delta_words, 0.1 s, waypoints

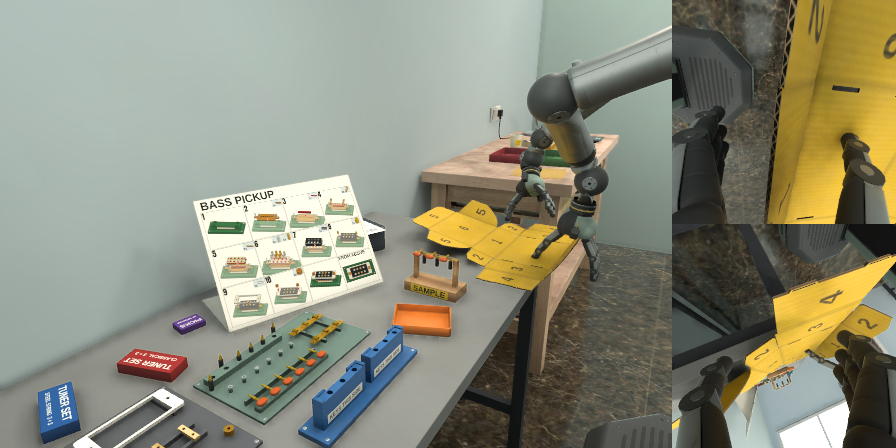R 620 466 1488, -27 63 -73, 76 -32 -56, 119, tips 0 -70 145, 23 67 146, 0 67 147, -23 67 147. L 598 512 1172, -12 99 9, -81 -15 56, 126, tips 0 76 144, 23 -74 147, 0 -74 147, -23 -74 147. Base. Camera 516, -1 31 95, 100 4 0

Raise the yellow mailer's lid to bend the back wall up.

R left 70 away 10 tipnear 11 cw 26 tipright 2 close 13t500507500i500492500m500493500r500493500 L right 7 down 13 near 7 tipnear 3 tipright 4 close 8t500468508i500500500m500501500r500501500 B500500500
